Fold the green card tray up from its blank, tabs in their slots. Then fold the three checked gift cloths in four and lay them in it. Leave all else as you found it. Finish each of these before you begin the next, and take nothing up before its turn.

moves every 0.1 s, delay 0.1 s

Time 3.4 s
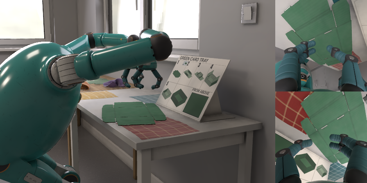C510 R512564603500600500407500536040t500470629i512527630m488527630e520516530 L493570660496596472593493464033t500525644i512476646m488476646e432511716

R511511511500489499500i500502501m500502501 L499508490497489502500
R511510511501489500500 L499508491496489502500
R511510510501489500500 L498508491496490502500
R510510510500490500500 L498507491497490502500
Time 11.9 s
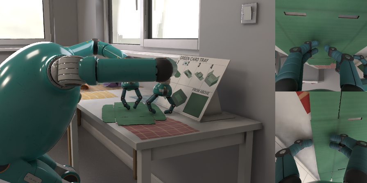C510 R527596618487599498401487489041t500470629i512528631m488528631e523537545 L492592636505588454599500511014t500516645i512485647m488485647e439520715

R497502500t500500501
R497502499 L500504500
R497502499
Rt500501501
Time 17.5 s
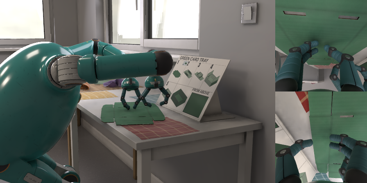C510 R523587618506600500401506489040t500471629i512528631m488528631e523530544 L492592636505588454599501511014t500516645i512485646m488485647e439520715

R507507504499500505500
R506508504500500505500
R505508504500500505500 Li500498503
R504509504499500505500
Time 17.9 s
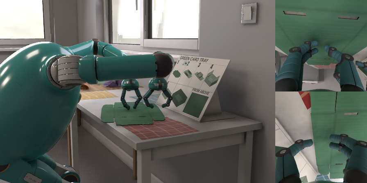C510 R525589620498600500401498489040t500471629i512528631m488528631e523533546 L492592636505588454599501511014t500516645i512485646m488485647e439520715

R504510503499500505500
R503510502500500504500 L501510501
R502509502500500503500
R502508502500500503500
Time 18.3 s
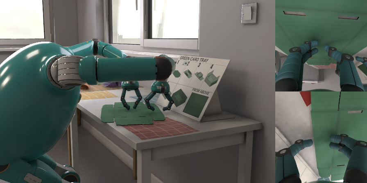C510 R526593621491600499401491489040t500471629i512528631m488528631e523536548 L492592636505588454599501511014t500516645i512485646m488485647e439520715

R501506501
hold
hold
hold
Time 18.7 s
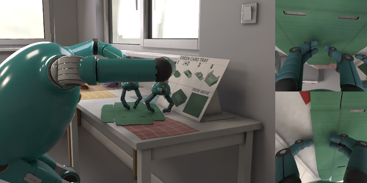C510 R526595622489599499401489489040t500471629i512528631m488528631e523538549 L492592636505588454599501511014t500516645i512485647m488485647e439520715

hold
Li500497503
R502501501
hold
R502501500
Re500496500
hold
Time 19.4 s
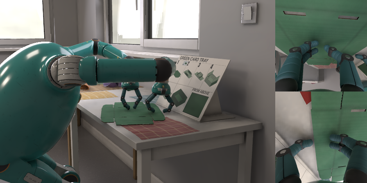C510 R526595622489599499401489489040t500471629i512528631m488528631e523538549 L492592636505588454599501511014t500516645i512485647m488485647e439520715

hold
hold
R501502501
hold
R500502500
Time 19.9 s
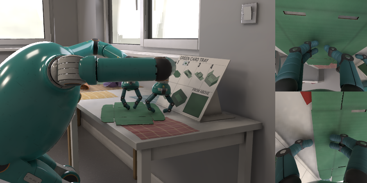C510 R526595622489599499401489489040t500471629i512528631m488528631e523537549 L492592636505588454599501511014t500516645i512485647m488485647e439520715

R501502500
R501502500
R501502501
R501502501
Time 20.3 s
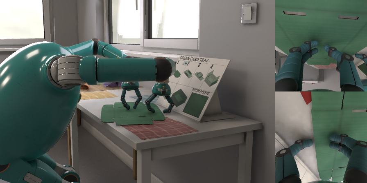C510 R526596622489599499401489489040t500471629i512528631m488528631e523537549 L492592636505588454599501511014t500516645i512485647m488485647e439520715

hold
R501502500 Li500496503
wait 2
R500502500
Rt500499501
R499502500
R498502500
Li500496502
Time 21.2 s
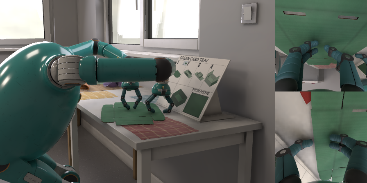C510 R526596622490599499401490489040t500471629i512528631m488528631e523537549 L492592636505588454599500511014t500516645i512485647m488485647e439520715

R499502500
R499502500
R498502500 Li500497503
hold
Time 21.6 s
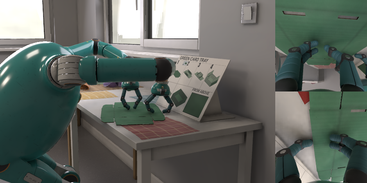C510 R525596622490599499401490489040t500470629i512528631m488528631e523537548 L492592636505588454599500511014t500516645i512484646m488485647e439520715

R499502500
R499502500
Rt500501501
hold
